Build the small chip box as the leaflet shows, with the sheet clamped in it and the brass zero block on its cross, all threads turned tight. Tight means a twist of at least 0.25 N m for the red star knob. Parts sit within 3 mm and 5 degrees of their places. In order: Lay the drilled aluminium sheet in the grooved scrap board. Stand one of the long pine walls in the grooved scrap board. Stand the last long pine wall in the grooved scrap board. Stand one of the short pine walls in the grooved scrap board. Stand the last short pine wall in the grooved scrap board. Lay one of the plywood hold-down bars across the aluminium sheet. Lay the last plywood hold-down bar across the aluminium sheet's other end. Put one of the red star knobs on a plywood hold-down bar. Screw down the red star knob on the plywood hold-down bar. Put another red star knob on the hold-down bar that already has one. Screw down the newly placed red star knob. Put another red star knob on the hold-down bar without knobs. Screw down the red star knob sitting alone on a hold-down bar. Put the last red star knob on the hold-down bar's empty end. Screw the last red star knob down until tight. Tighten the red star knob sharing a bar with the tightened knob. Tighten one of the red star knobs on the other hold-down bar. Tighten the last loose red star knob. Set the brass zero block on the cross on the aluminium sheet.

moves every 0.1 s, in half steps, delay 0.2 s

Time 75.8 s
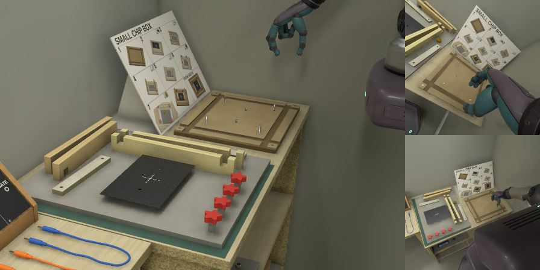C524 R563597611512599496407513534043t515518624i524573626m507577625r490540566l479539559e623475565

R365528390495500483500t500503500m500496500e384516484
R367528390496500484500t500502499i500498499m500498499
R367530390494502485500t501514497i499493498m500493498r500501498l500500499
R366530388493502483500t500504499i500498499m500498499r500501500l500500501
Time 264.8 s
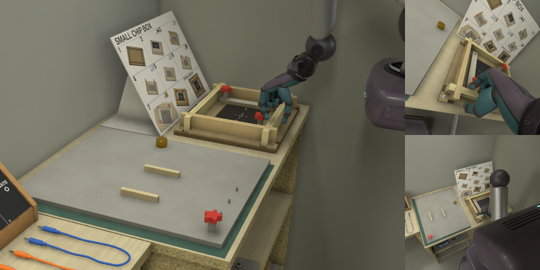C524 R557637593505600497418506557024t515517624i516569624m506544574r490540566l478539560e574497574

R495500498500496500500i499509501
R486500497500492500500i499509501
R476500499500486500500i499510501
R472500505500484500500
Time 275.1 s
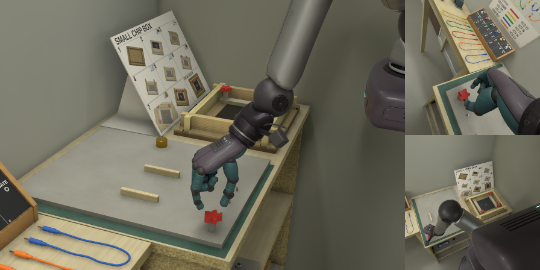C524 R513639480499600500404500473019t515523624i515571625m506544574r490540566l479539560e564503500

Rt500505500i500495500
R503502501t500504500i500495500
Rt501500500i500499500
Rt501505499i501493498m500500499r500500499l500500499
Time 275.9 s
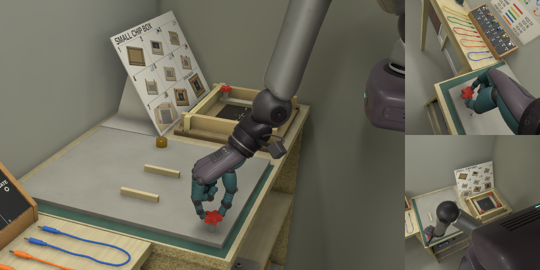C524 R513643480500600500403500474011t515528624i516564625m506544573r490540565l479539559e561507499

R501452504m500500497
R501418513m500500497r500500497
R502396532498502501500t500508498m500500497r500500497l500500498
R502410575500506500500
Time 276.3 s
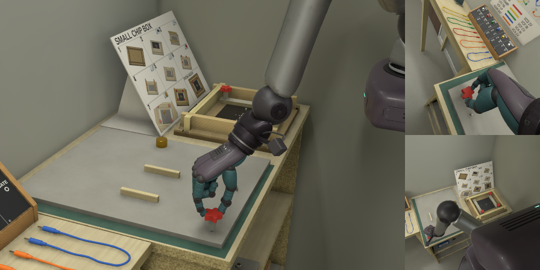C524 R513641480500600500403500474011t515529624i516565625m506544569r490540561l479539555e562505499

R503438620500510500500m500500497r500501497l500501498
R503470652500514500500
R502488665500514500500m500500497l500501499
R502496670500516500500
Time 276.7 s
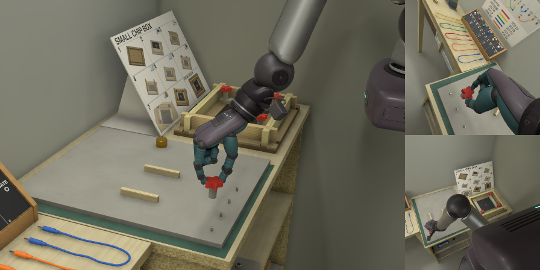C524 R513627490500600500403500477011t515529624i516565625m506544566r490540558l479539553e569493509

R502498670500516500500m500501498r499501499l500501499
R503498669500516500500
R504498671500514500500
R504498671500514500500r500502499l500501500
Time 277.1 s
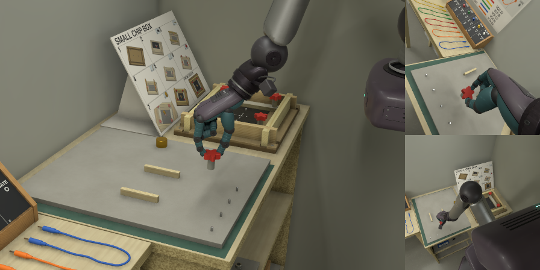C524 R512625517500600500401500485011t515529624i516565625m506544563r490541557l479540552e567490530

R505500673500516500500
R502498672500516500500
R502498672500516500500
R502498672500516500500
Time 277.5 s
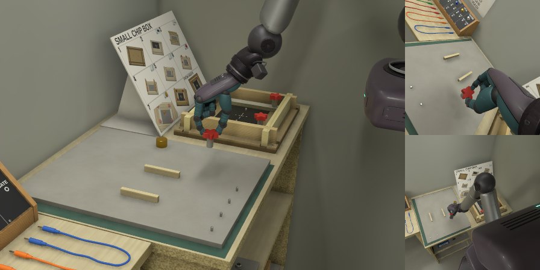C524 R512625544500600500400500493011t515529624i515565625m506545563r490543556l478542551e569491552

R503498673500516500500
R505500673500516500500
R505498673501516502500
R505498673501516502500
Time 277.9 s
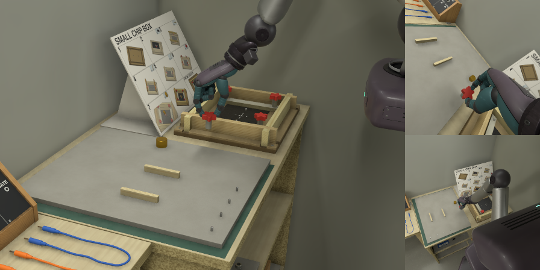C524 R512625571501600499400501502011t515529624i515565625m506545563r490543556l478542551e577494574

R503502669501516502500
R503518652501514502500
R503536626500512500500
R503550583
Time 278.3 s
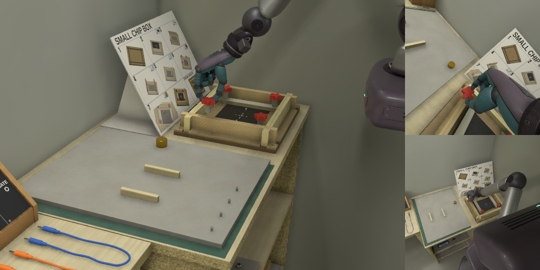C524 R512626599500600500401500510011t515529624i515565625m506545563r490543556l478542551e592503595

R503552544t501511497i501490497
R502538514t501509498i501492498
hold
R502506499t501508498
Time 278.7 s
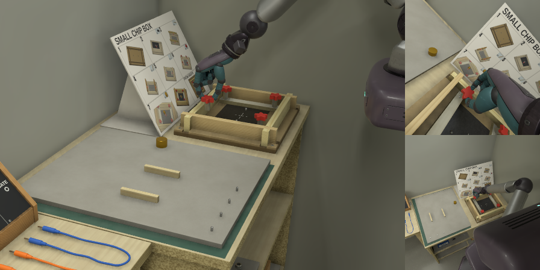C524 R512632616500600499401500515011t515529624i515565625m506545563r490543556l478542551e598515607

hold
hold
hold
hold
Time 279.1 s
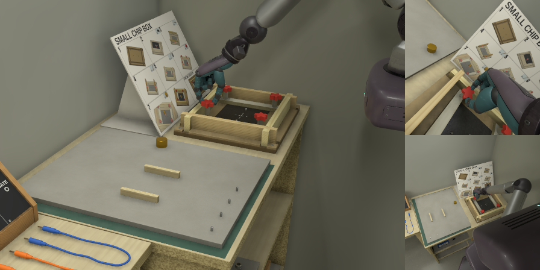C524 R512635617500600499401500516011t515529624i515565625m506545563r490543556l478542551e597517607

R501498497
R500498496
hold
R500498496
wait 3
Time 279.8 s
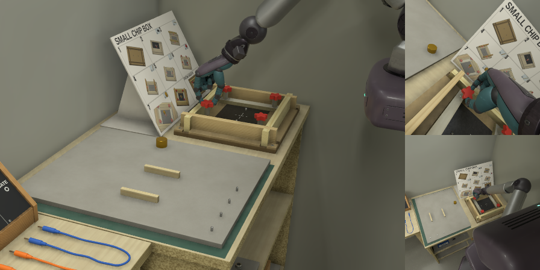C524 R512635616500600499401500516011t515529624i515565625m506545563r490543556l478542551e597516607

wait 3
R500504500496500500500
R501506504489500500500e541546537
R502506506
R502504506
R501504502
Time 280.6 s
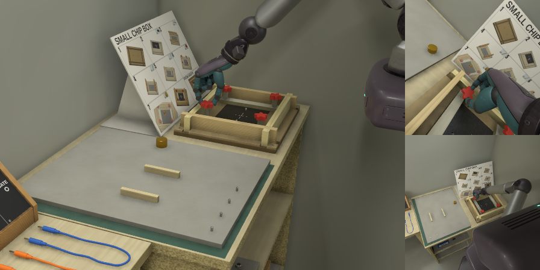C524 R512636616500600497401501516011t515529624i515565625m506545563r490543556l478542551e599519609

R499508498
R501506497
hold
hold
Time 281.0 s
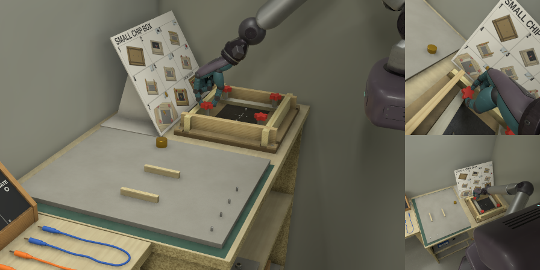C524 R512637617500600495401501516011t515529624i515565625m506545563r490543556l478542551e602523612

R502502499500502500500
R501504497500508500500
R503506497500522500500t500510497i501491498
R505506496499540498500t500512496i501489497
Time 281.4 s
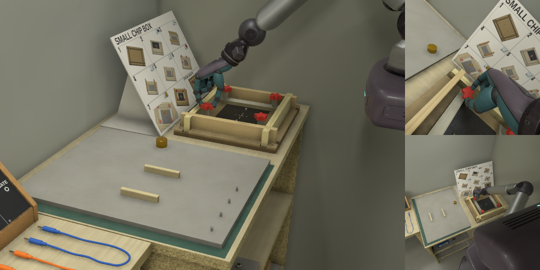C524 R512637617500600495401501516011t515529624i515564625m506545563r490543556l478542551e601523612

R507506495499558498500t501514496i502487496
R507504495500570500500t502515496i502485496
R507502497502582499500t504517495i503482495
R507502497502590499500t505518495i503481494
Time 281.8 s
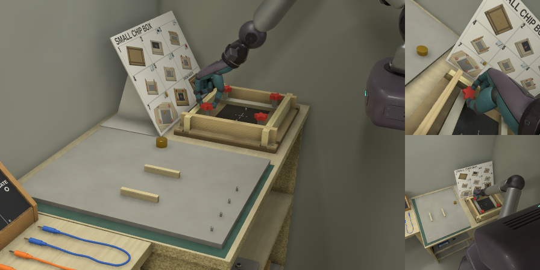C524 R512638616499600494407502537010t513530623i515564625m506545563r490543556l478542551e588513601

R509502496504596499500
R509502494504602499500
R508500493504604500500i503482494
R503496492503580501500
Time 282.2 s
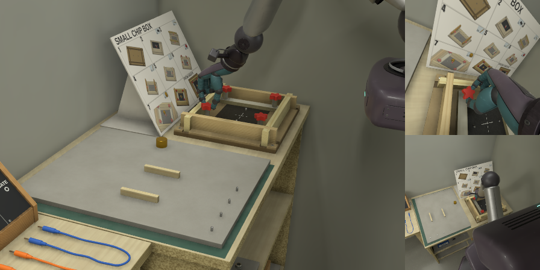C524 R513638616497600494436502577009t514530623i515564625m506545563r490543556l478542551e562507572

R501492493503548501500
R500490496
R501488497
R500488500
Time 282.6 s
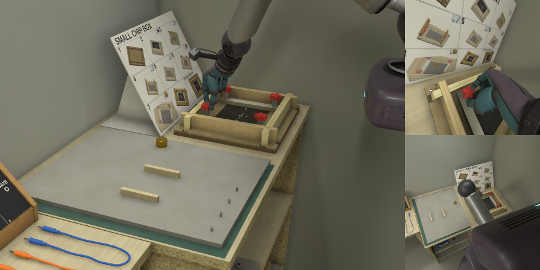C524 R514638615495600497472501596009t514531624i516565625m506545563r490543556l478542551e547515543

R500488500
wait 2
R500494500
R500498500t503513496i502485495
Rt501504499i500495499
